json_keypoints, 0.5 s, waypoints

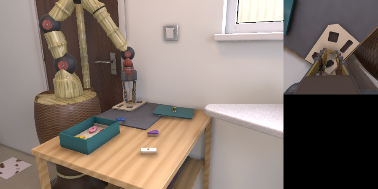R 305 238 51, 0 1 -100, -69 -73 0, 29. Camera 1128 -768 436, -57 78 -27, 81 58 -3
{"arm": {"points": [305.2, 236.8, 170.6, 321.5, 255.4, 50.7, 288.1, 220.2, 50.5]}}

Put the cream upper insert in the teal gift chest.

{"arm": {"points": [304.3, 235.8, 161.0, 313.6, 247.1, 41.1, 294.7, 227.2, 41.0]}}
